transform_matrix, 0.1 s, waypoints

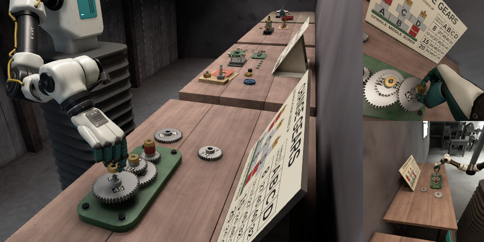R 549 -437 977, 0 0 -100, 100 -4 0, 13, tips 16 27 124, 16 64 125, 7 45 63, -10 42 56, -22 42 51. Base. Camera 978 -829 1354, -47 77 -44, 86 51 -3
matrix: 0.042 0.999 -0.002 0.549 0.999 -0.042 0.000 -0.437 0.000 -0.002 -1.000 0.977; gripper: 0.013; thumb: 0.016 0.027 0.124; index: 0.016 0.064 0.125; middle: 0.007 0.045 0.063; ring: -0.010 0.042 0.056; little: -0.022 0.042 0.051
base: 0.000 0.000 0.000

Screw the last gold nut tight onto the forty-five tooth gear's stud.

matrix: 0.036 0.999 -0.002 0.548 0.999 -0.036 -0.004 -0.439 -0.004 -0.002 -1.000 0.971; gripper: 0.000; thumb: 0.017 0.039 0.121; index: 0.017 0.052 0.122; middle: 0.007 0.044 0.063; ring: -0.011 0.042 0.056; little: -0.022 0.042 0.050
